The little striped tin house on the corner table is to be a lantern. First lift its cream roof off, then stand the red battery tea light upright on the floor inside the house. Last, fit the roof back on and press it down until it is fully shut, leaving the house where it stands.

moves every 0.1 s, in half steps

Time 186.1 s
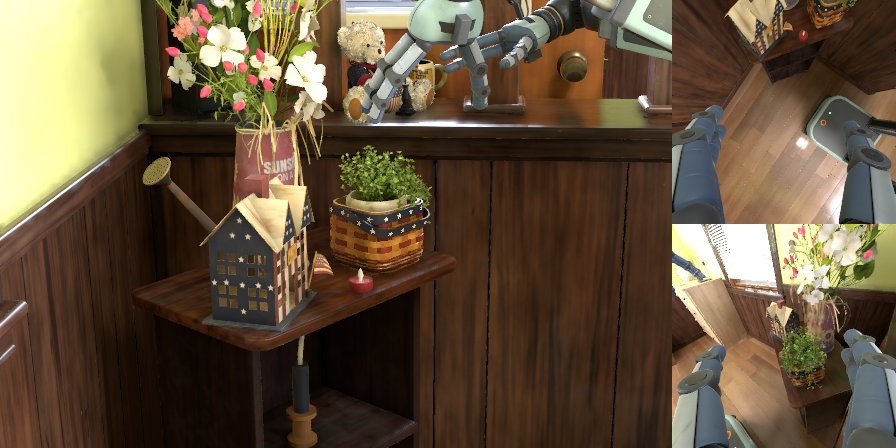C517 R559571715422529444445510583126t500425646i512574647m488574647e618554726 L528562583483593533591502541126t500575645i512426647m488426647e560516564

R500498500t500501500i500499500m500499500 Lt500499500i500501500m500501500
R497500494500502498500t500512500i500488500m500488500 L493498507500498500500t500488500i500512500m500512500
R492504487499508494500 L483498521500492500500i500512500m500512500
R479512473497508484500t500511499i500489499m500489499 L464496542502484502500t500489500i500511500m500511500
R467522459494508473500t500507499i500490499m500490499 L446496565502476502500t500493499i500511499m500511499
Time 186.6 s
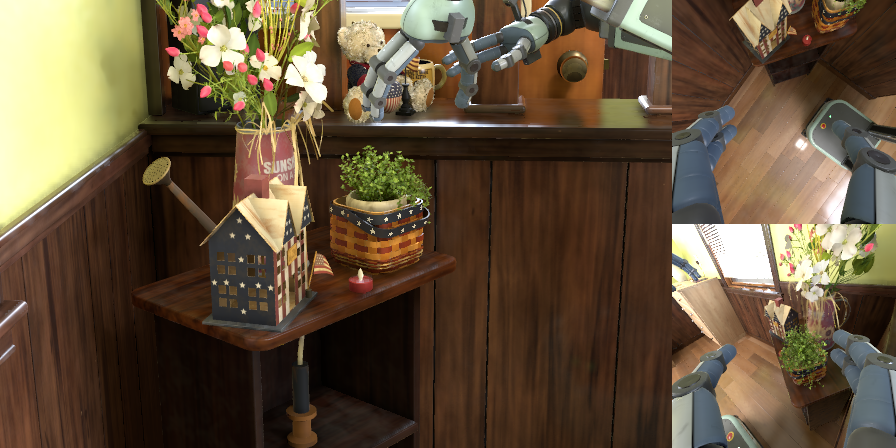C517 R557572712422532447448514584105t500438646i512560647m488560647e617554724 L524562587481593532589502546106t500562646i512439647m488439647e559516566

R459528448492506463500t500506500i500489500m500489500 L430496584502468502500t500494500i500511500m500511500
R454530442491506457500t500506500i500488500m500488500 L422496597502464502500t500494500i500511500m500511500
R454530442493506455500t500506500i500488500m500488500 L419494602505462503500t500494500i500512500m500512500
R457528444494508452500t500507500i500488500m500488500 L418494606505462503500t500493500i500512500m500512500
R459526448496512452500t500508500i500488500m500488500 L415494605505460503500t500492500i500512500m500512500
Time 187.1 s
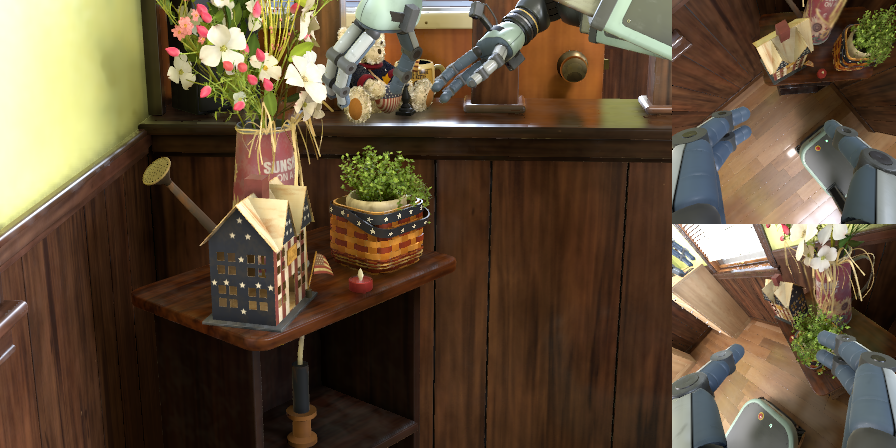C517 R548579701433552448459533585078t500447646i512543647m488543647e607550715 L508561607473592528574502567079t500553646i512457647m488457647e549515583

R462524451499514454500t500509500i500488500m500488500 L416494607505460503500t500491500i500512500m500512500
R464520453501518455500t500509500i500495500m500495500 L415494605505460505500t500491500i500511500m500511500
R466520455503520457500t500509500i500495500m500495500 L416494607505462505500t500491500i500505500m500505500
R467518457508524458500t500509500i500496500m500496500 L415496605505462503500t500491500i500504500m500504500
R467518457510526460500t500503500i500499500m500499500 L415498605505462503500t500489500
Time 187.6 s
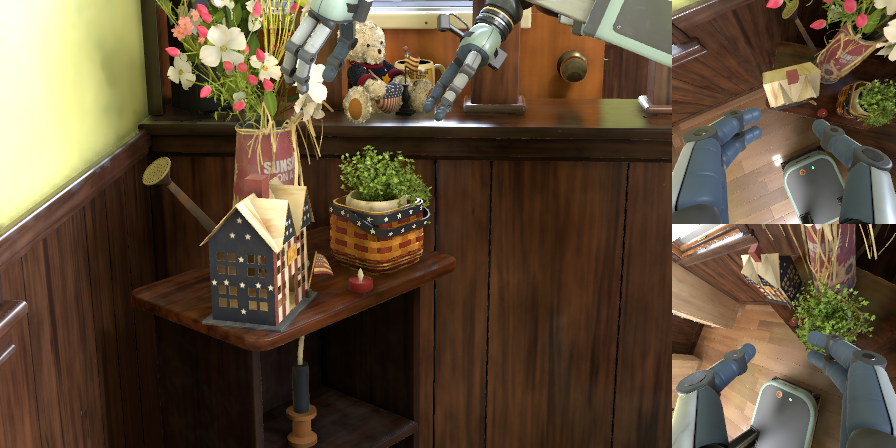C517 R541584692446572457483541590056t500461646i512533647m488533647e595545704 L491561628464591521553501585055t500540646i512468647m488468647e536514605

R469518458512530462500t500508499i500492499m500492499 L416510598505462503500t500497499i500505499m500505499
R469518458513532466500t500505500i500498500m500498500 L421526588503462504500t500487497i500512497m500512497
R471518458515534469500t500505500i500499500m500499500 L432536570503468504500t500495499i500503499m500503499
R469518458518536475500t500508499i500496499m500496499 L449534549503476504500t500485497i500508498m500508498
R469520456519540479500t500502500i500501500m500501500 L468524529502486502500t500502502i500494502m500494502
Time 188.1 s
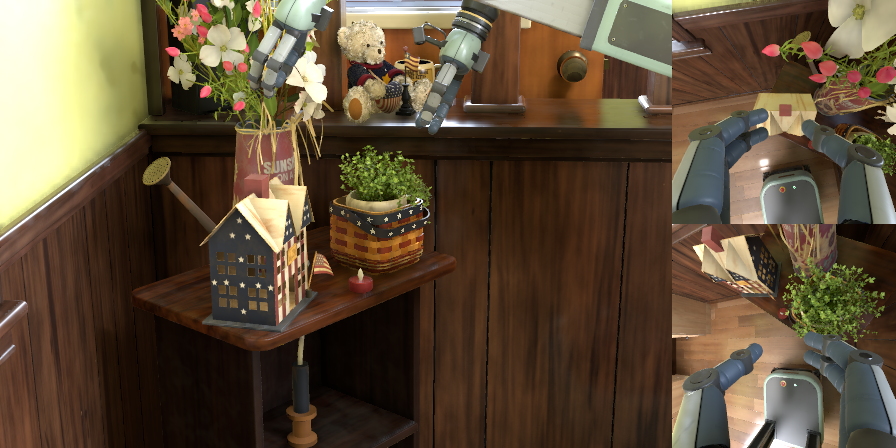C517 R535589684456587477514532594043t500469645i512529646m488529646e585541689 L476566644459590514533500595033t500526644i512476645m488476645e524517624

R468520454520542485500
R468524450521544491500 L495504505t500507502
R465526447521544495500
R461528444519544503500t500499500
R458532438516544510500 Li500499500m500499500
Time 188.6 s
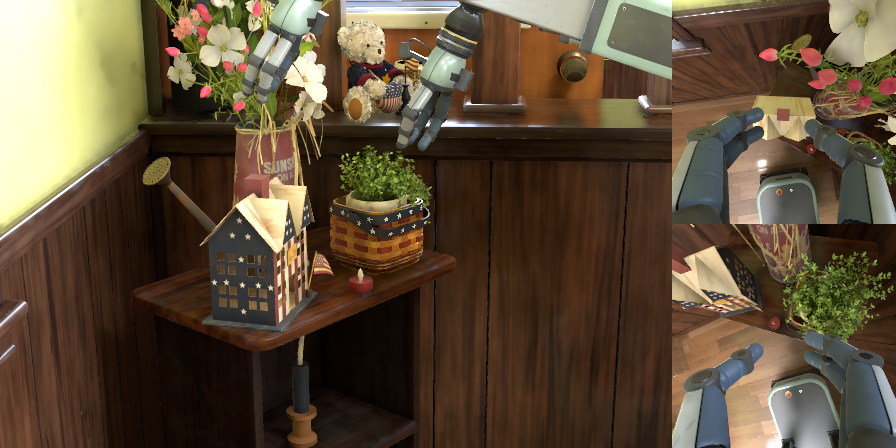C517 R528595674458591503543518588046t500468645i512531646m488531646e578543670 L475567645458590514531500595045t500532646i512470647m488470647e522519626

R455534434511542506500
R453536435508542497500
R450540441504540485500
R450544451500540478500
R452550463498538474500
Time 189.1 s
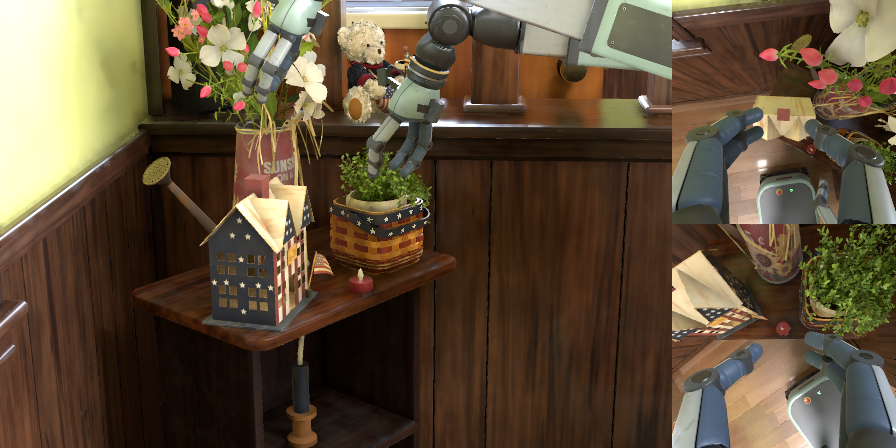C517 R518603663467593518568510573046t500467645i512531646m488531646e566549653 L475567645458590514531500595046t500532646i512469647m488469647e522519626

R455554473498536472500
R463550482498530476500
R472538490499522480500
R485524494498514488500
hold
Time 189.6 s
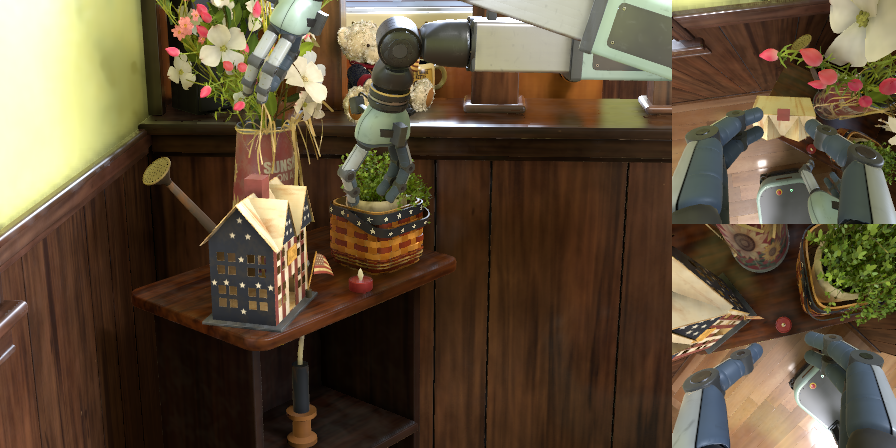C517 R512612660484596521580500560046t500467645i512531646m488531646e548554648 L475567645458590514531500595046t500532646i512469647m488469647e522519626

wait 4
R500498500
hold
R500496500
hold
hold
hold
R500500500
R500508500e498510500 L500506498e500508500
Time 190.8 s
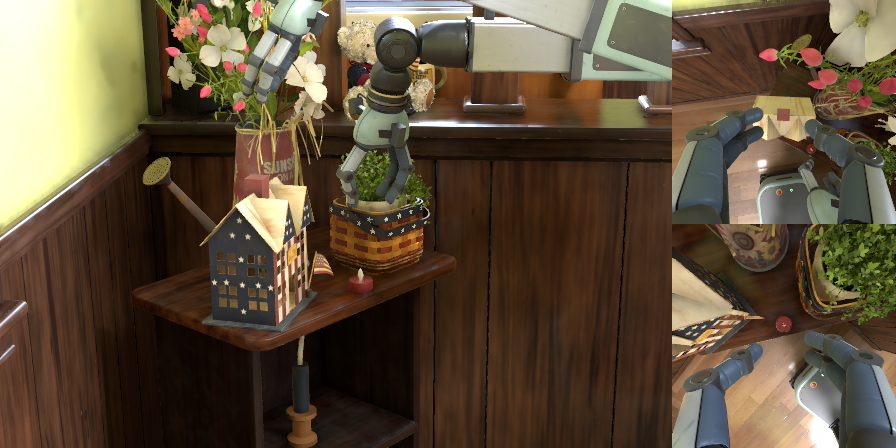C517 R512612660485597521581500559046t500467645i512531646m488531646e547554648 L475567645458590514531500595046t500532646i512469647m488469647e522519626

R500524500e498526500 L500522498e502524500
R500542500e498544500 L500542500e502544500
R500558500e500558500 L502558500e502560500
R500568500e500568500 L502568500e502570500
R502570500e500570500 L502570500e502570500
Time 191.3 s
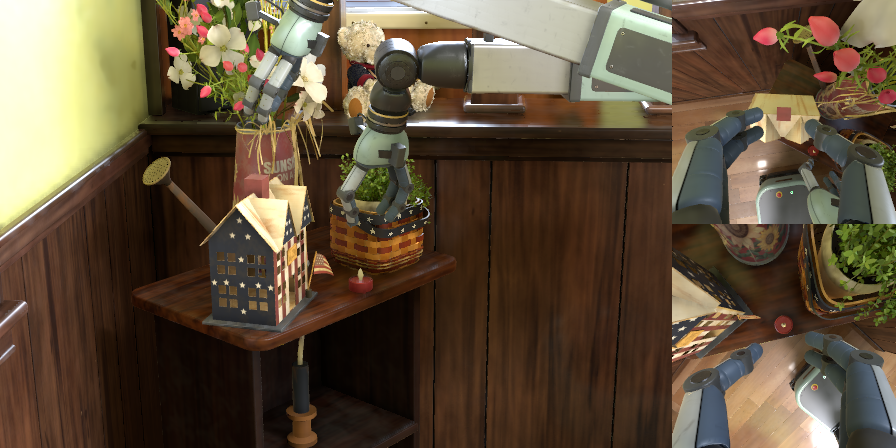C517 R512621660485597521581500559046t500467645i512531646m488531646e547563648 L475576645458590514531500595046t500532646i512469647m488469647e522528626

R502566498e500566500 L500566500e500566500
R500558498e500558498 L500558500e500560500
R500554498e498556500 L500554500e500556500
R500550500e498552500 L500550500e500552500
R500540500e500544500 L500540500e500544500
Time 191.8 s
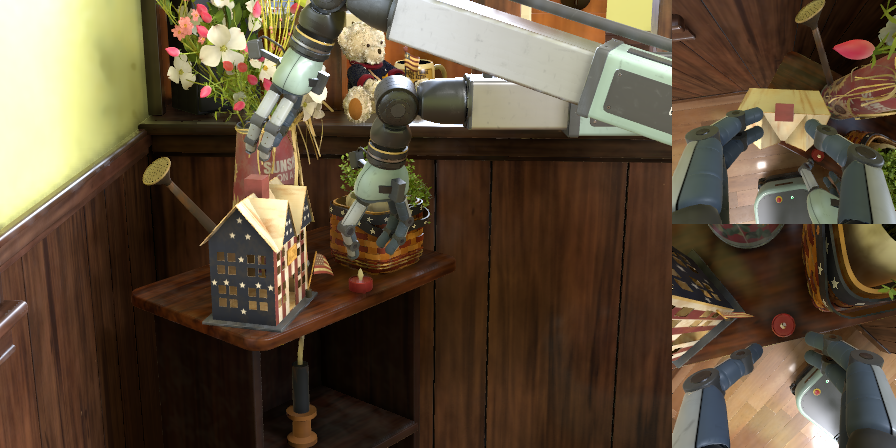C517 R512634660485597521581500559046t500467645i512531646m488531646e547575648 L475589645458590514531500595046t500532646i512469647m488469647e522540626

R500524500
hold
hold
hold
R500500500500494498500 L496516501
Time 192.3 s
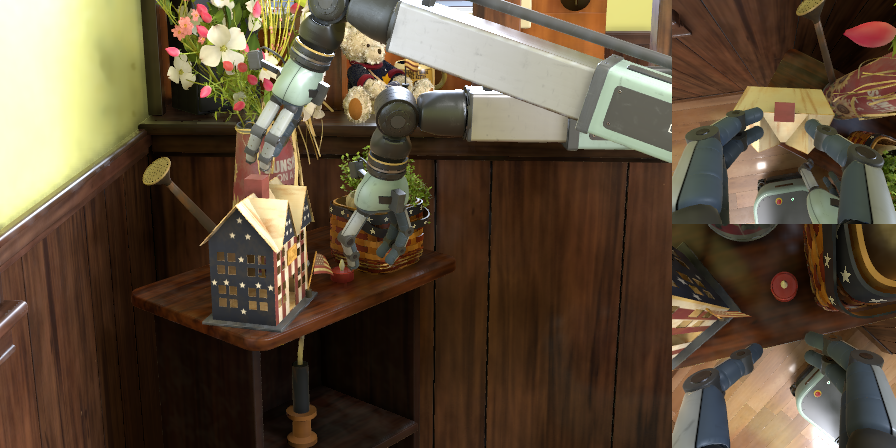C517 R512637660485597521581500559046t500467645i512531646m488531646e547579648 L475592645458590514531500595046t500532646i512469647m488469647e522543626

R500500500502488498500 L490530504500498500500
R498498498501478496500 L485540506
R496498499503468495500 L483540507
R493498497503460495500 L483538507
R493498497503454493500 L486532504
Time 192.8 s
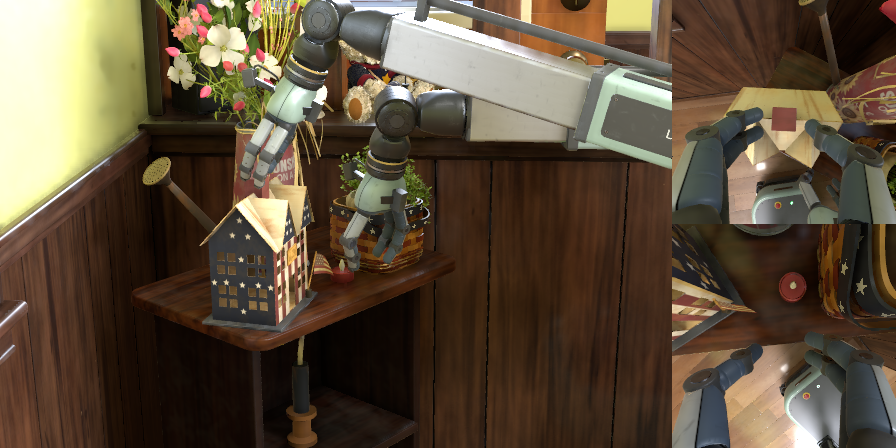C517 R512637660484597520570497571046t500467645i512531646m488531646e546579648 L472599646458590513530500595046t500532646i512469647m488469647e520549627

R493498497503452493500 L490520504
R495496497503452493500
R497496496503452493500
R497494496503452493500
R498494498503452493500
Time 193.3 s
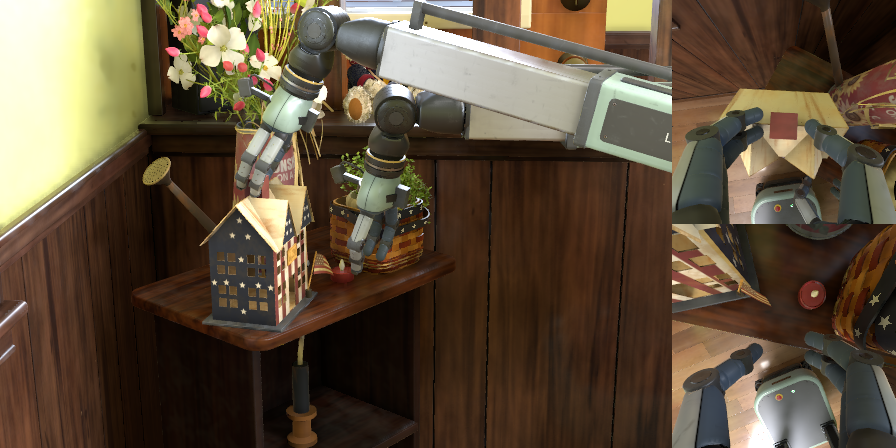C517 R510637659482597516542493591046t500467645i512531646m488531646e546578649 L471602646458590513530500595046t500532646i512469647m488469647e519552628

R498494498503452493500
R500496498503452493500
R500496498503452493500
R500496500503452493500
R500494500503452493500
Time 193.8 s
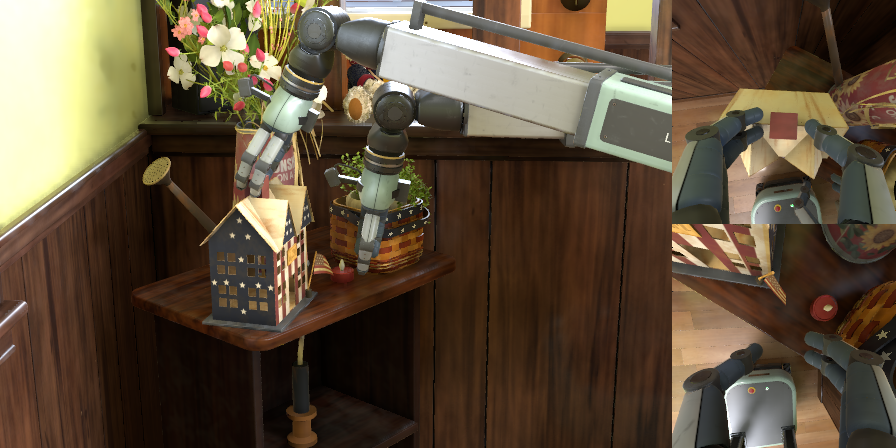C517 R510636659482598512509489599046t500467645i512531646m488531646e546577651 L471602646458590513530500595046t500532646i512469647m488469647e519552628

R498494500503452493500
R498496502505452493500
R497496505505452493500
R497498507503452493500
R497498507503452493500
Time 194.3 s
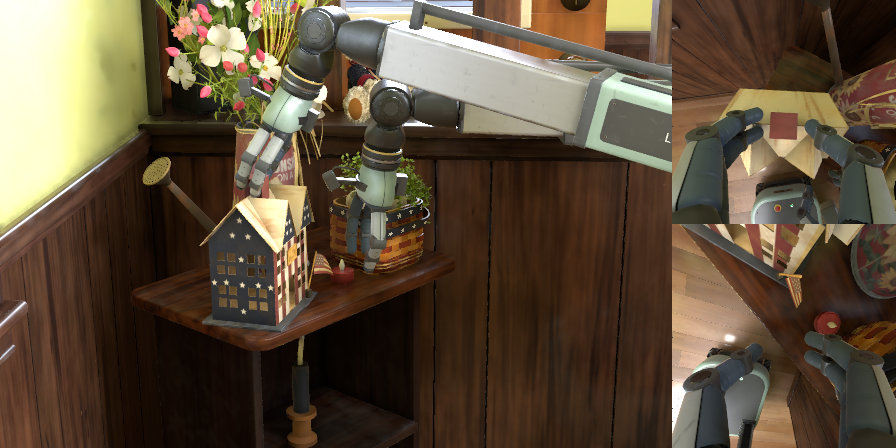C517 R510635659483598509474487596046t500467645i512531646m488531646e545577653 L471602646458590513530500595046t500532646i512469647m488469647e519552628

R495498509503452493500
R496498511503452493500
R494498513503452493500
R492500515503452493500
R491502518503452493500
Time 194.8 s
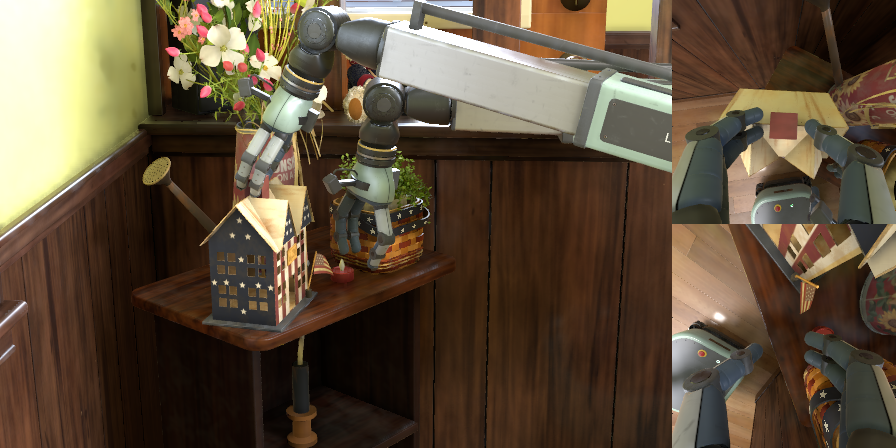C517 R509635661486599505443487581046t500467645i512531646m488531646e542576657 L471602646458590513530500595046t500532646i512469647m488469647e519552628

R489504520505452493500
R487504522505452493500
R486504525503452493500
R484506527503452491500
R482506529503454493500
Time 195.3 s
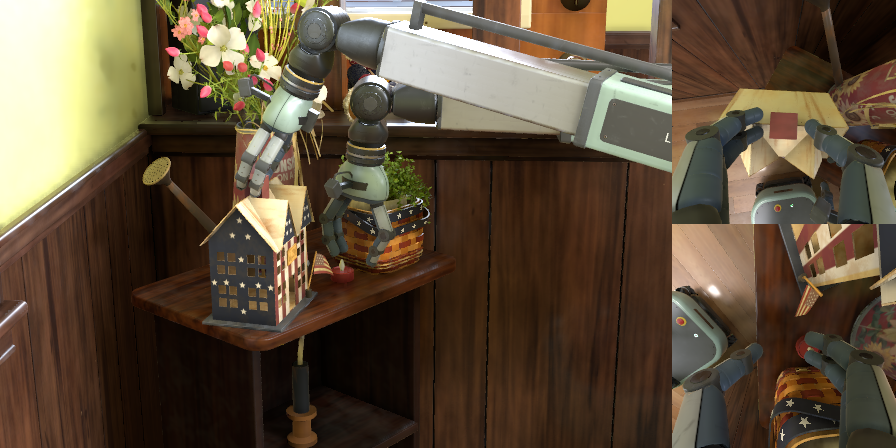C517 R506637666489599504418489557046t500467645i512531646m488531646e537577661 L471602646458590513530500595046t500532646i512469647m488469647e519552628

R482508529503456493500
R486506525503464495500
R489504520501474496500
R494502511502486498500
hold
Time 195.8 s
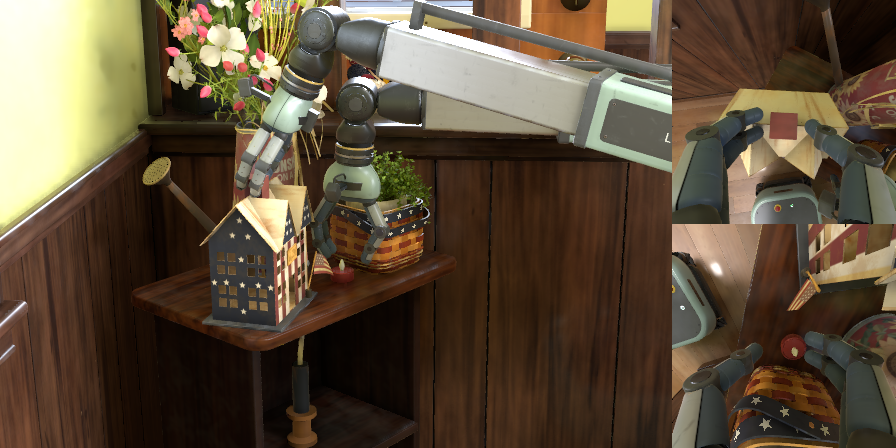C517 R503638671492600503407491536046t500467645i512531646m488531646e533578666 L471602646458590513530500595046t500532646i512469647m488469647e519552628

hold
hold
Lt500494500i500506500m500506500
Lt500488500i500512500m500512500
Lt500488500i500512500m500512500
Lt500496499i500504499m500504499
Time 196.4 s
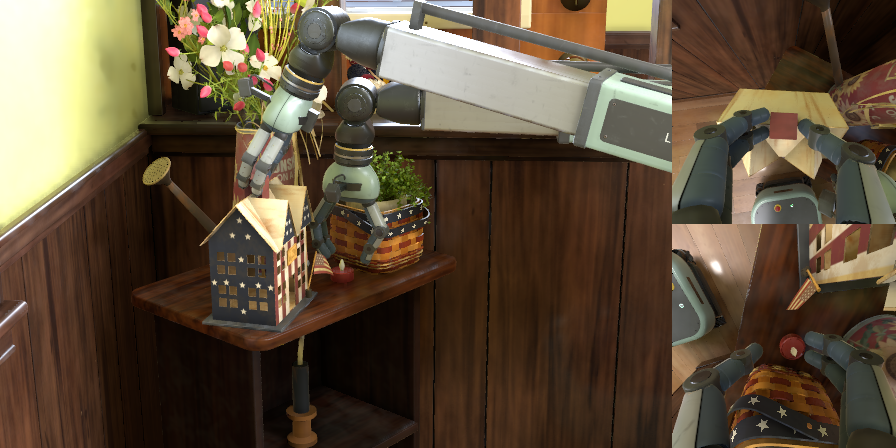C517 R503638671492600503407491535046t500467645i512531646m488531646e533578666 L471602646458590513530500595028t500523646i512478647m488478647e519552628

Lt500487495i500510496m500510496
Lt500477490i500518493m500518493
Lt500471486i500523491m500523491
hold
Lt500472486
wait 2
L500484498
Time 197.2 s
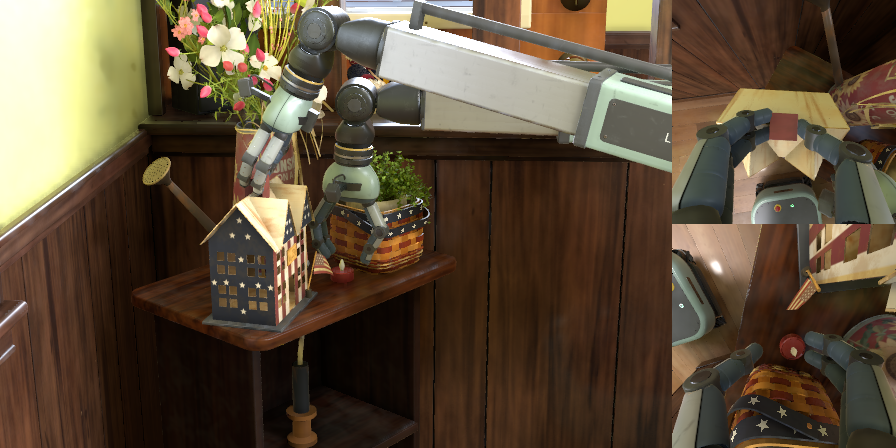C517 R503638671492600503407491535046t500467645i512531646m488531646e533578666 L471602646458590513530500595023t500520644i512480646m488480646e519552628

L500470498
L498460490
R500498502 L494458477
R497506507500502500500 L484466450
R492512513500506500500 L476478423
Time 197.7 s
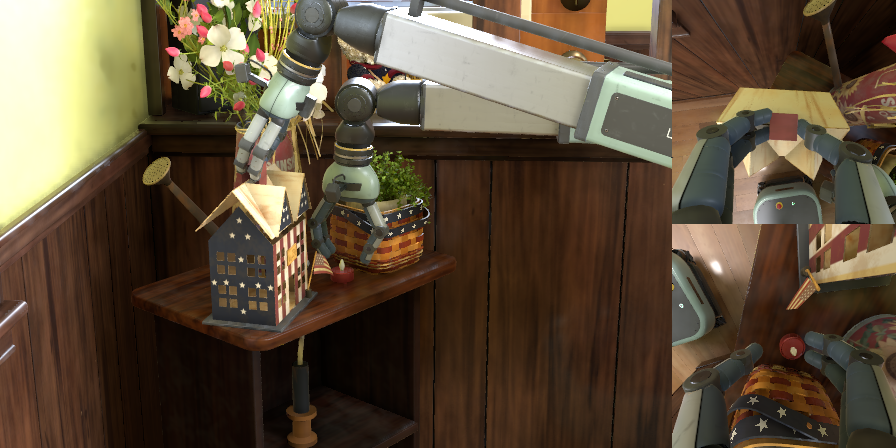C517 R503638671492600503407491535046t500467645i512531646m488531646e532578666 L470595643458590513530500595023t500520644i512480646m488480646e518546625

R489520518502510500500 L470488400
R487524520502510500500 L465492384
R491524518500510500500 L462494378
R494524513 L462494378
R498522511498506498500 L463494382
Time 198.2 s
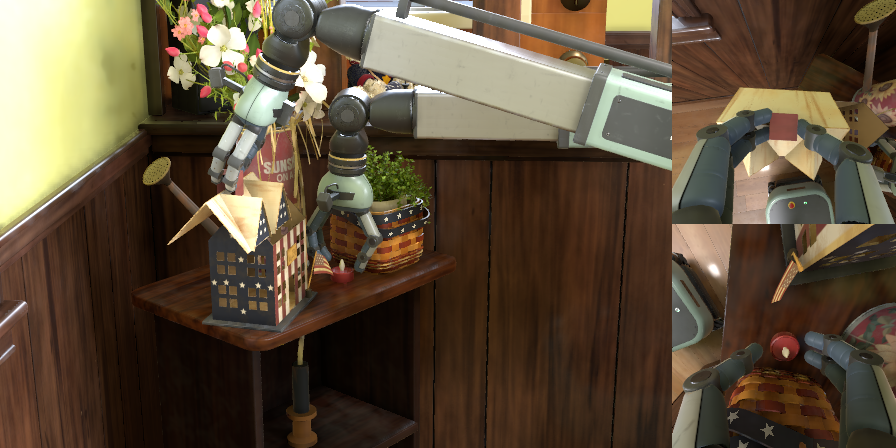C517 R501643675493600504409492541046t500467645i512531646m488531646e530582669 L463594621458590513530500595023t500520644i512480646m488480646e512545606

R499522508 L467494392
R499522508497502496500 L474496413
R501520506 L482496438
L490496465
L495496483
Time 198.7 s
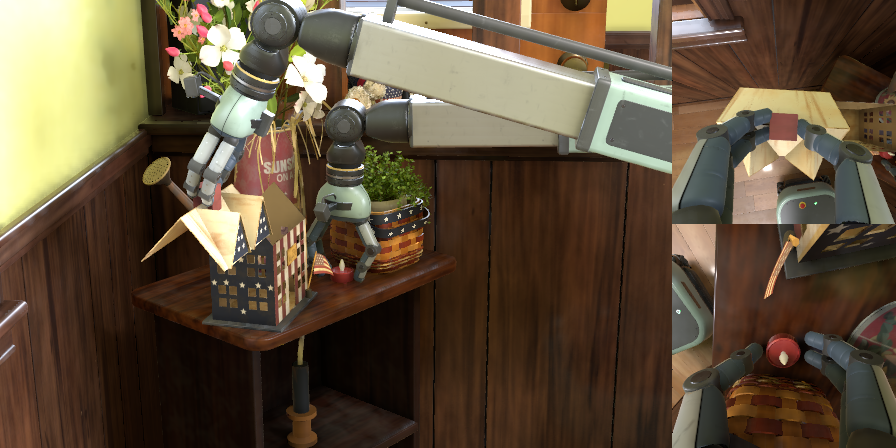C517 R500648676494600503410494543046t500467645i512531646m488531646e529586671 L457594604458590514530500595023t500520644i512480646m488480646e507545592

R500500500500502500500
hold
hold
hold
Rt500510500i500495500m500495500 L502498500
hold
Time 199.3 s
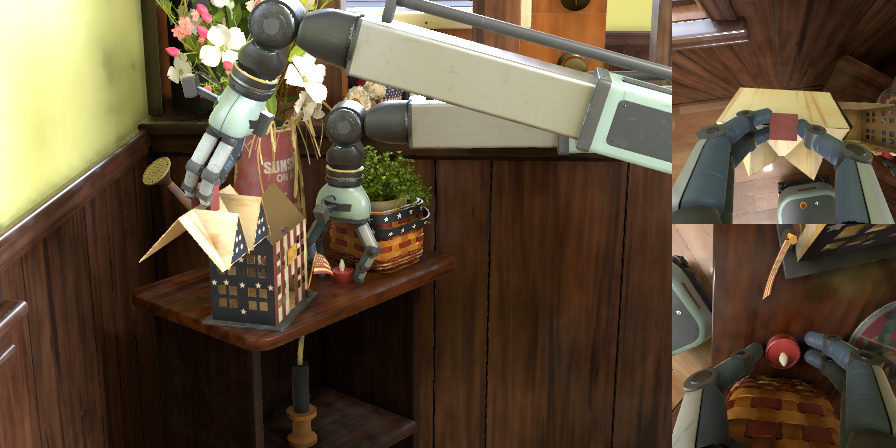C517 R500648676495600503410494544044t500469645i512530646m488530646e528586671 L457593603458590513530500595023t500520644i512480646m488480646e507545591

Rt500505500
Rt500503500i500495500m500495500
Rt500500501i500496500m500501500
Rt500501500i500501500m500499500
Rt500512496i500493498m500492498
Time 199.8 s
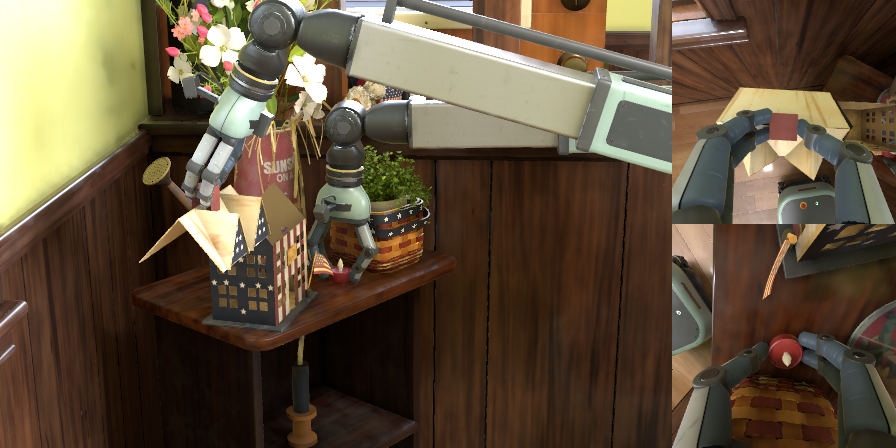C517 R500648676495600503410494544033t500475646i512524646m488527647e529586671 L457594603458590513530500595023t500520644i512480646m488480646e507545591

Rt500522491i500485495m500483495
Rt500524489i500483494m500480493
Rt500520492i500485495m500481494
Rt500516494i500488497m500483495
hold
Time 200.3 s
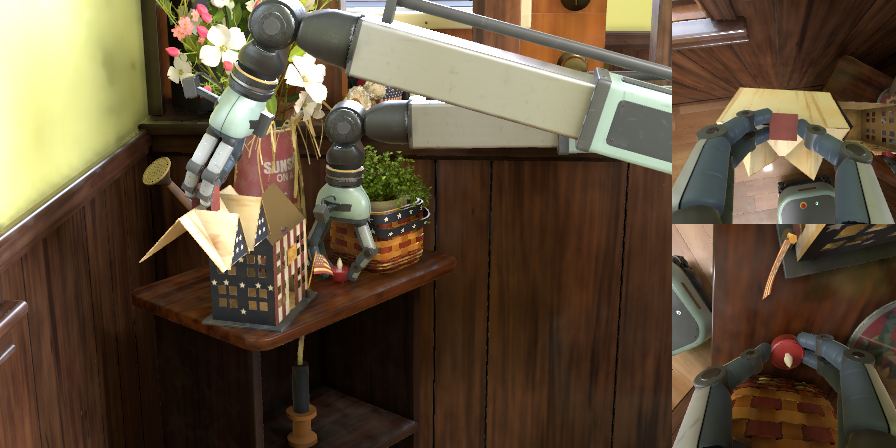C517 R500648676495600503410494544028t500479644i512522646m488526646e529586671 L457594603458590513530500595023t500520644i512480646m488480646e507545591

Rm500484496
hold
Rt500515495i500489497
Ri500490497m500485496
R502496500t500514495
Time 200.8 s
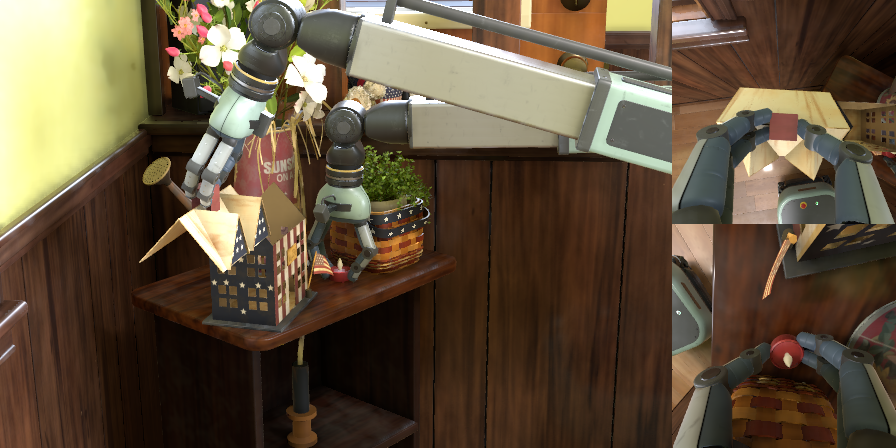C517 R500648676495600503410494544028t500478645i512522646m488525646e528586671 L457594603458590513530500595023t500520644i512480646m488480646e507545591

R501482496502498502500t500514495i500491497m500486496
R502464489503500506500m500487496
R505448481503508508500t500513496i500492498
R508438474499520508500
R513434468497532507500
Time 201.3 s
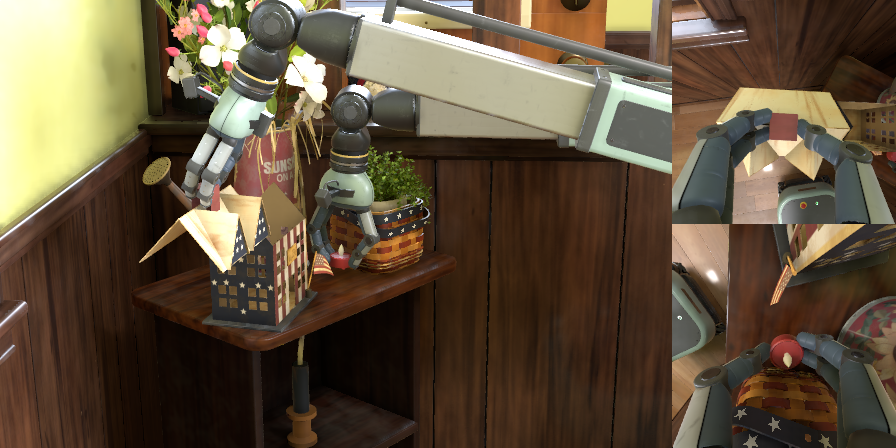C517 R501640673491599504413490549029t500478645i512522646m488525646e531581668 L457594603458590513530500595023t500520644i512480646m488480646e507545591

R514434463495540507500m500488497
R514434459493544507500
R509436458493546509500t500513496i500493498
R503438457493546507500t500512496
R497440456493546507500
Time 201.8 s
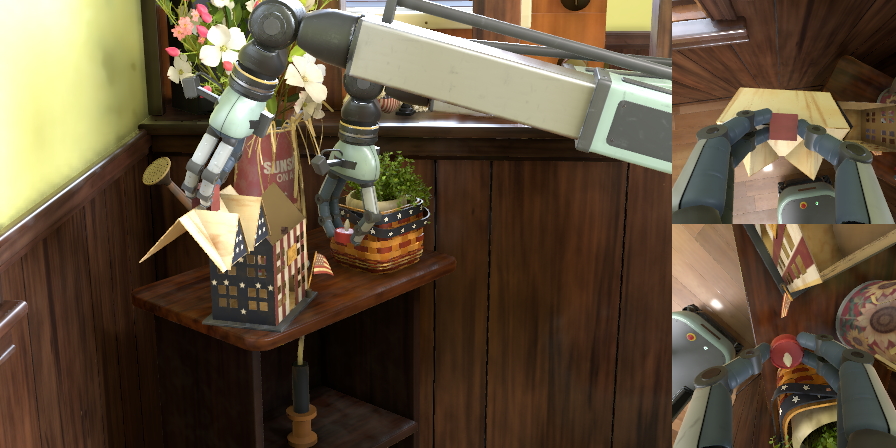C517 R503627665487599503433489573029t500478645i512522646m488525646e536570662 L457594603458590513530500595023t500520644i512480646m488480646e507545591

R488442453493546507500
R480444453491546509500m500489497
R474448451491544509500
R470450452493544509500
R466454453493546507500
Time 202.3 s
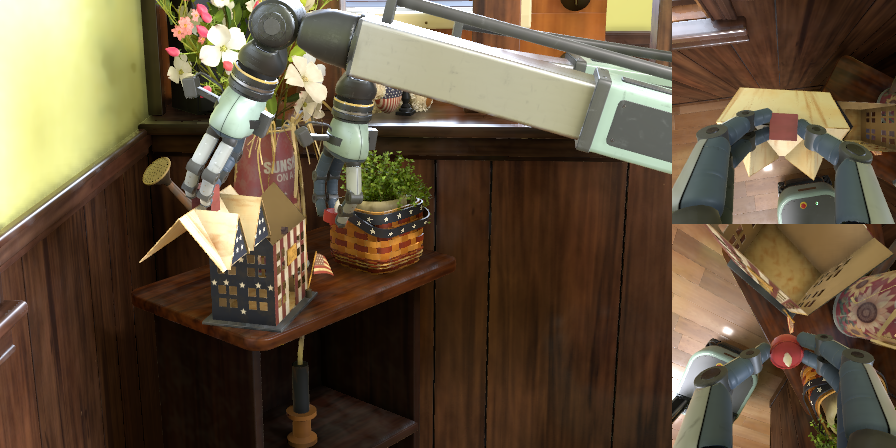C517 R498617655482598503460490591029t500478645i512522646m488525646e534562654 L457594603458590513530500595023t500520644i512480646m488480646e507545591

R462456455493546507500
R457464460491546508500
R452472465493546509500
R445480474493546509500
R440486479493546509500
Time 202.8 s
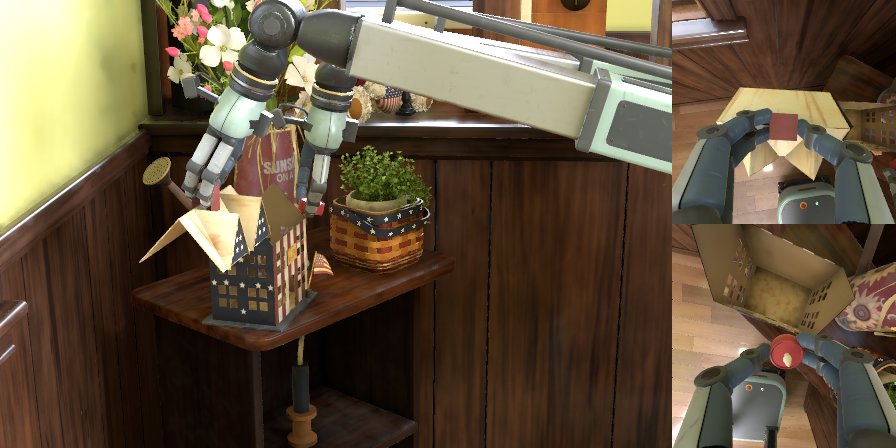C517 R488611648478597505493493599029t500478645i512522646m488525646e527556646 L457594603458590513530500595023t500520644i512480646m488480646e507545591

R433494486493546509500
R430500493493544509500
R431504497493542509500
R435506498493538507500
R449506498495532507500
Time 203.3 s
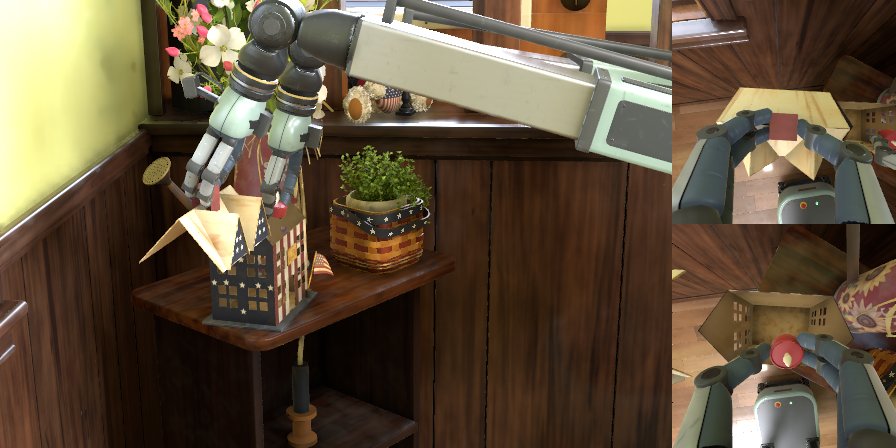C517 R474611647475596508523498597029t500478645i512522646m488525646e516557643 L457594603458590513530500595023t500520644i512480646m488480646e507545591

R463504498497522505500
R480500499498514502500
R492498499498506502500
hold
hold
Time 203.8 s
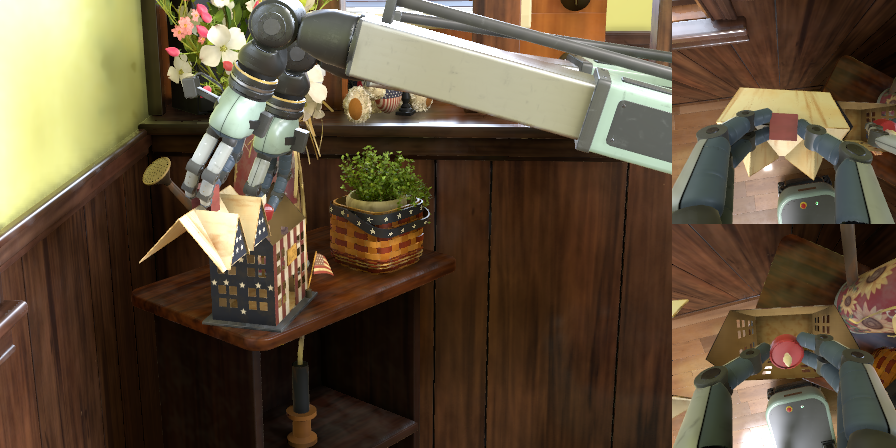C517 R471612647474596509531500595029t500478645i512522646m488525646e511557643 L457594603458590513530500595023t500520644i512480646m488480646e507545591

hold
R496514501496500501500
R492532501494500501500
R486556502490500504500
R484572503486500504500
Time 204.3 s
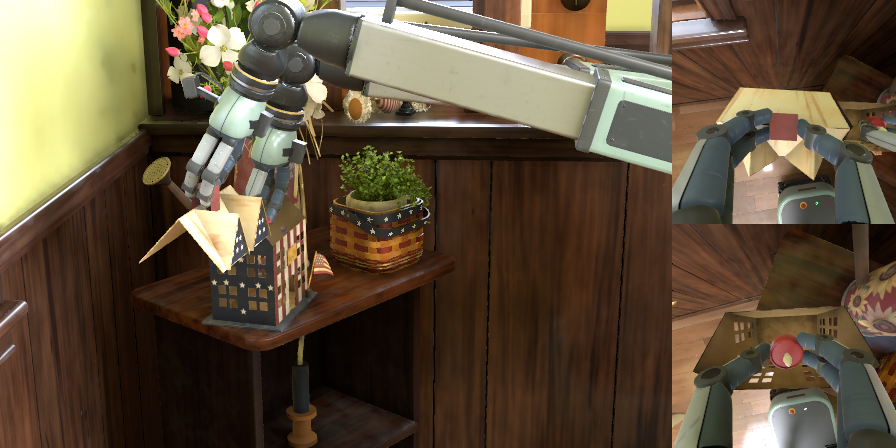C517 R469618647473596505531504595029t500478645i512522646m488525646e511561644 L457594603458590513530500595023t500520644i512480646m488480646e507545591

R482582503485500505500
R482584501483500505500
R482582501483500505500
R484578501485500505500
R486568502
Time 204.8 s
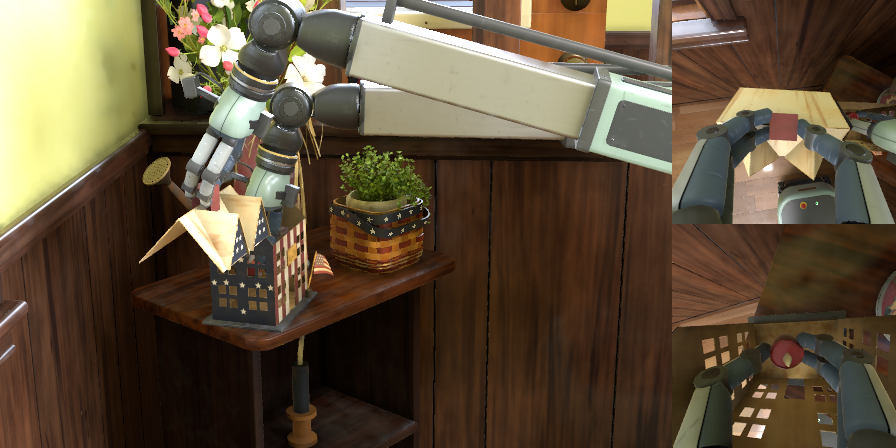C517 R465635647470595494530515594029t500478645i512522646m488525646e509576650 L457594603458590513530500595023t500520644i512480646m488480646e507545591

R490558502494500503500
R494546501
R496538503
R498530502
R500524502
